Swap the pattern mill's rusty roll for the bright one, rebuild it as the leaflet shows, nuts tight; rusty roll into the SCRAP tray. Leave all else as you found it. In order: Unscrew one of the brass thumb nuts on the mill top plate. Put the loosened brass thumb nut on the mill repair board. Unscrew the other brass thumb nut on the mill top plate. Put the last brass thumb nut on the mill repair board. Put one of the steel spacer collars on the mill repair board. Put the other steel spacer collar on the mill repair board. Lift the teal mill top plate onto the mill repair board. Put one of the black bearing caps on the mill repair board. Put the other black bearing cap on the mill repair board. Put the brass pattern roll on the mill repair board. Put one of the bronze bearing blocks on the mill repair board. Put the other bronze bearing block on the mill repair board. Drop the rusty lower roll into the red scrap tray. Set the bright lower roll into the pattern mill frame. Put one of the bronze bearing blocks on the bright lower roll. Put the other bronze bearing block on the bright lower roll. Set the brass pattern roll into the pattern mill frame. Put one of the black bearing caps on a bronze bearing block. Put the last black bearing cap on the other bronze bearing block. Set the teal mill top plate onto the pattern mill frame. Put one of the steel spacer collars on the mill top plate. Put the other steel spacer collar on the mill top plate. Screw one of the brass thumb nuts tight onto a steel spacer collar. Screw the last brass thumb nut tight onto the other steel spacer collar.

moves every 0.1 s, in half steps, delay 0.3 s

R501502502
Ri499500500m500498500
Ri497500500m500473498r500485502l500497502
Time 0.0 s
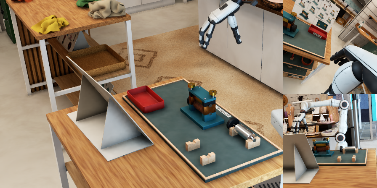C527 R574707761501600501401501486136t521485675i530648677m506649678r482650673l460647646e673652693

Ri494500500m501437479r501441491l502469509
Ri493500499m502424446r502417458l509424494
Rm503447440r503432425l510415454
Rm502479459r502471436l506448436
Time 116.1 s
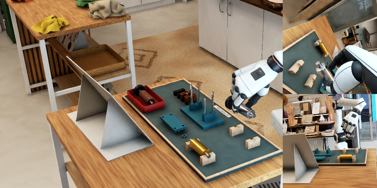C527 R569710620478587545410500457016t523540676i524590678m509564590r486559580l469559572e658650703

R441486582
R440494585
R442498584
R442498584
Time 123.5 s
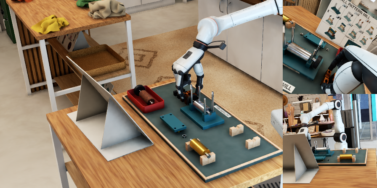C527 R530734694505599491410501457027t521532677i521599678m509561593r486558584l469558575e656650708

R504400487500498500500
R505404475
R507412461499498498500m500501499r500502499
R510442436
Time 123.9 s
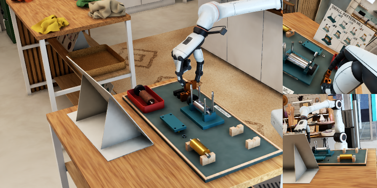C527 R530716693504599491409500458028t521532677i521599678m509562590r486559581l469559573e659650708

R510476420499498498500
R510504427
R506518452
R505516479
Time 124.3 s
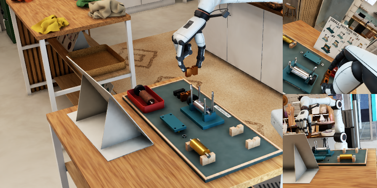C527 R532698684505599491410500457028t521532677i521599678m509564589r486561580l469559572e659650708

hold
hold
hold
hold
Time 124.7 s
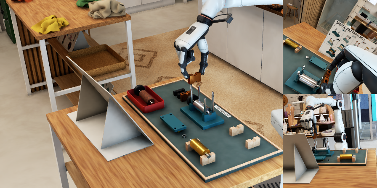C527 R533700672505600492410501456028t521532677i521599678m509564589r486561580l469559572e659650708

hold
hold
R502500504
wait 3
R504504507
R505508509497502499500
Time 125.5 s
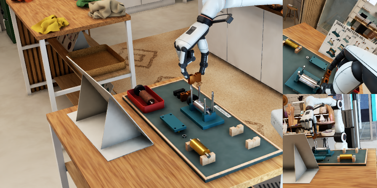C527 R533700673505599491410501456028t521532677i521599678m509564589r486561580l469559572e660650708

R504508507
R502508504
R503510501
R503512501
hold
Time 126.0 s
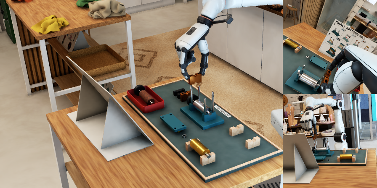C527 R533702673505599490410500457028t521532677i521599678m509564589r486561580l469559572e660650708

hold
hold
R502528504
R502556504
